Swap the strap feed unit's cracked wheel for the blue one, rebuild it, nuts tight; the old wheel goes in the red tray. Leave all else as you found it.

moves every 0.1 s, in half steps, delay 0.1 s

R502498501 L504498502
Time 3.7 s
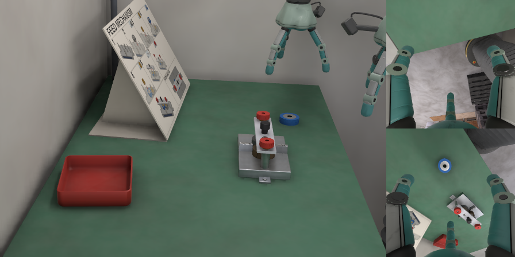C523 R567610609500600500523500403142t500418647i571541647m429541647e587558676 L592590495500600500478500597142t500582647i571459647m429459647e658539471

B500501498
B500505491
B500511482
L502498501 B500516472
R504496497 L502498496 B501521463
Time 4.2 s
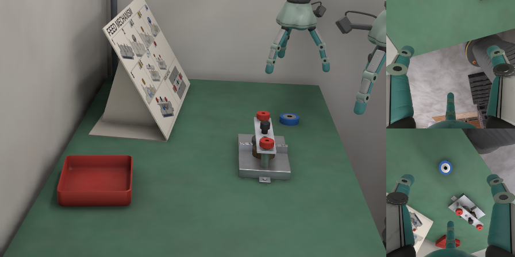C523 R568611612500600500518500402142t500418647i571541647m429541647e592558677 L588590497500600500482500598142t500582647i571459647m429459647e653539469

B501526455
B501531447
L503498499 B502535440
B502539434
B503541428
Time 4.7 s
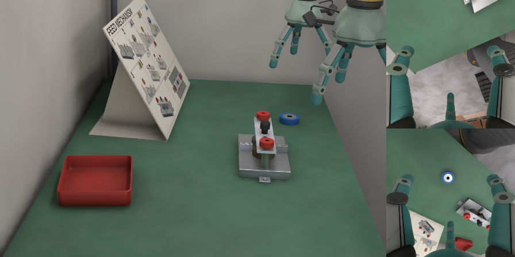C523 R575610620500600500498500400142t500418647i571541647m429541647e611557680 L572590504500600500502500600142t500582647i571459647m429459647e630539464

B503544423
B503546419
B503548417
B504549415
B504549415
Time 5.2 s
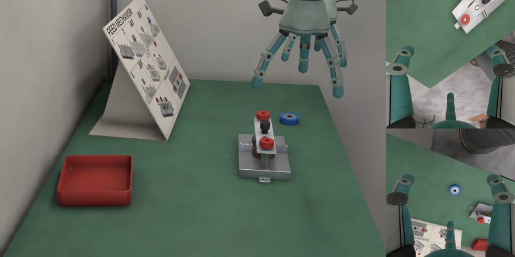C523 R587610631500600500469500405142t500418647i571541647m429541647e639557678 L551590520500600500531500595142t500582647i571459647m429459647e595539465

B504549415
B503548417
B503547419
B503544423
B503541428
